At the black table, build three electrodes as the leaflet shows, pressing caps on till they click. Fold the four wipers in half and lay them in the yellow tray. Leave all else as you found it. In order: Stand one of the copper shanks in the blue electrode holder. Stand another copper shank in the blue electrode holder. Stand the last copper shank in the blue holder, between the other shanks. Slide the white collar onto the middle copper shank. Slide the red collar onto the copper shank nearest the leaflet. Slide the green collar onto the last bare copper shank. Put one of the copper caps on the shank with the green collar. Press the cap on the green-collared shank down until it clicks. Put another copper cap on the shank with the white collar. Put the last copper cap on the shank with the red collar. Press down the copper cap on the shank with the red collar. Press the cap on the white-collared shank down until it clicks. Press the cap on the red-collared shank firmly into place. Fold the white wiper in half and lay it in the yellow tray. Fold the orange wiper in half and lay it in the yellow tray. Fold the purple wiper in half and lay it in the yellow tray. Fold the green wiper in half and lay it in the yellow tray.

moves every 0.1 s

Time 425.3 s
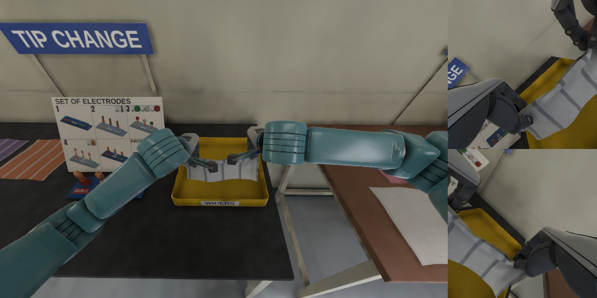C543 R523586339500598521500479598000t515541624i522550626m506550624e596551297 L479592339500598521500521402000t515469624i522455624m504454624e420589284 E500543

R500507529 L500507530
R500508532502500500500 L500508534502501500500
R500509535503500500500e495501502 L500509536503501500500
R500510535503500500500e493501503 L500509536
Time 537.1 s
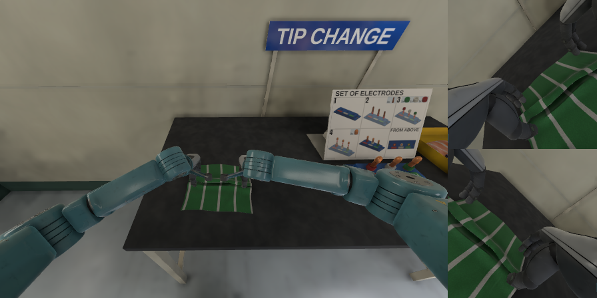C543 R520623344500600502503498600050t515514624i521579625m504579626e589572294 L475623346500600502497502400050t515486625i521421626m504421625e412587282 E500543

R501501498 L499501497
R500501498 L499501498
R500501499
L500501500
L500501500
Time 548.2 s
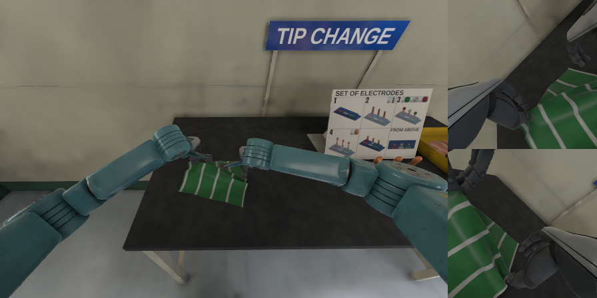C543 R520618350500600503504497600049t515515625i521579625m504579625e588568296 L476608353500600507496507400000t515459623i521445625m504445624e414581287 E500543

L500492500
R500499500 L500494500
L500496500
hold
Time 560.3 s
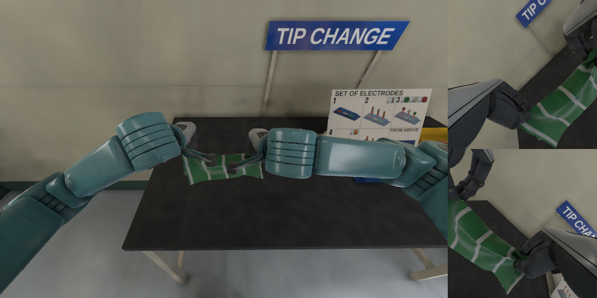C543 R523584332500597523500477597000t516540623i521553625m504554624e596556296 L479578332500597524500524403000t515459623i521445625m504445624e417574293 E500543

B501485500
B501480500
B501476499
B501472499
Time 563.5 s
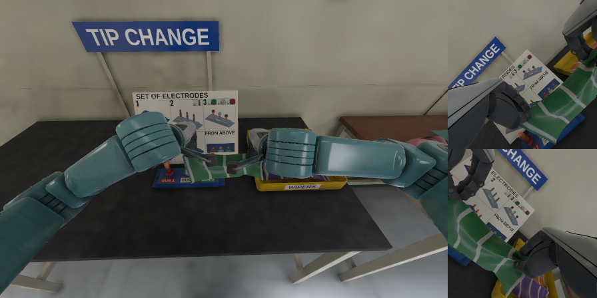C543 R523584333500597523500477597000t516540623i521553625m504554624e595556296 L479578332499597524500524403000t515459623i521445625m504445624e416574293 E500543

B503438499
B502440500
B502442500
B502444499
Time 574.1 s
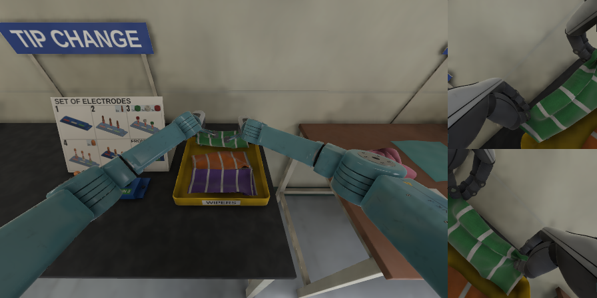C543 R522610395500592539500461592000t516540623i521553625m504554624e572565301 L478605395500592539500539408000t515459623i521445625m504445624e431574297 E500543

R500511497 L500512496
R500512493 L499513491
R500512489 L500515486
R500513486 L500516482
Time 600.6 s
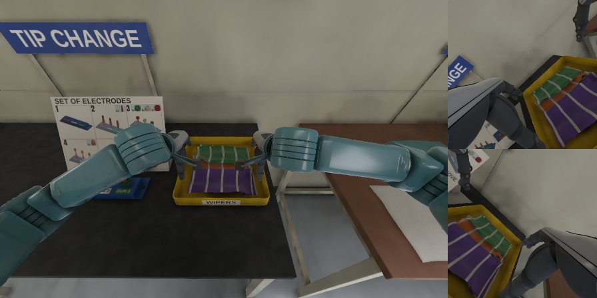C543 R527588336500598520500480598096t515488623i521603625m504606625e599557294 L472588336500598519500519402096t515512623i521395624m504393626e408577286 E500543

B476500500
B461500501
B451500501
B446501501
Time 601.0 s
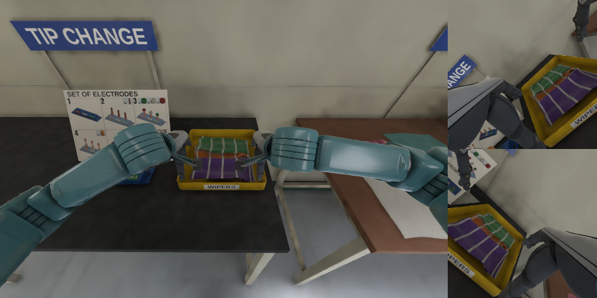C543 R527588336500598520500480598096t515488623i521603625m504606625e599557294 L472588336500598520500520402096t515512623i521395624m504393626e408577286 E500543

L500500500 B447501501
B454500500
R500500501 B465500500
B480500500
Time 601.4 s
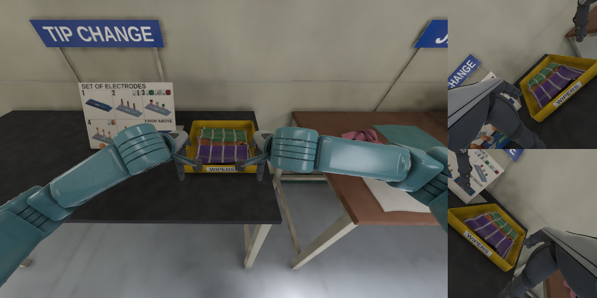C543 R527588336500598520500480598096t515488623i521603625m504606625e599558296 L472588336500598520500520402096t515512623i521395624m504393626e407578288 E500543

hold
hold
hold
hold
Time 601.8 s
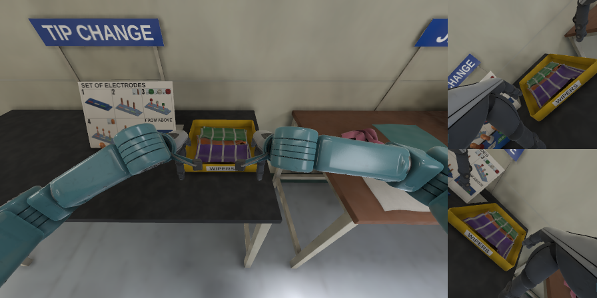C543 R527588336500598520500480598096t515488623i521603625m504606625e599557294 L472588336500598520500520402096t515512623i521395624m504393626e408577286 E500543

hold
hold
hold
hold
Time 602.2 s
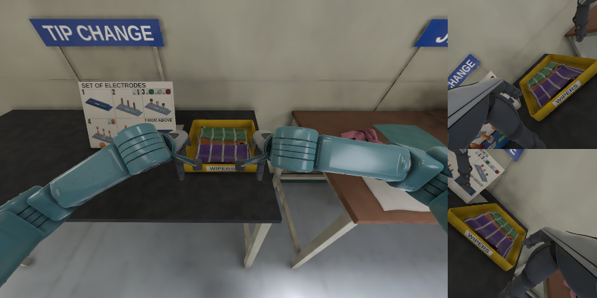C543 R527588336500598520500480598096t515488623i521603625m504606625e599557294 L472588336500598520500520402096t515512623i521395624m504393626e408577286 E500543

hold
hold
hold
hold
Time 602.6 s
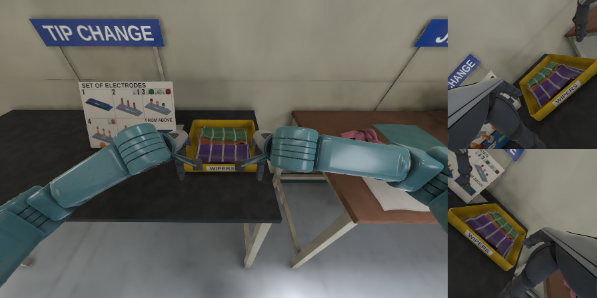C543 R527588336500598520500480598096t515488623i521603625m504606625e599557294 L472588336500598520500520402096t515512623i521395624m504393626e408577286 E500543

hold
hold
hold
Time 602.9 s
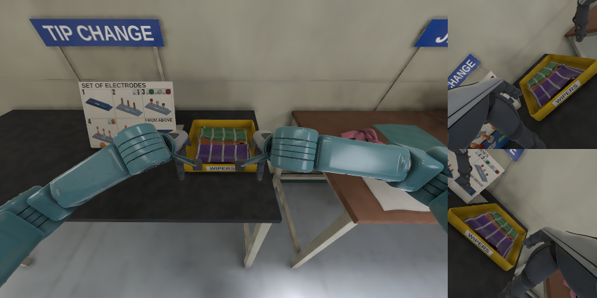C543 R527588336500598520500480598096t515488623i521603625m504606625e599557294 L472588336500598520500520402096t515512623i521395624m504393626e408577286 E500543

hold
hold
hold
hold
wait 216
done
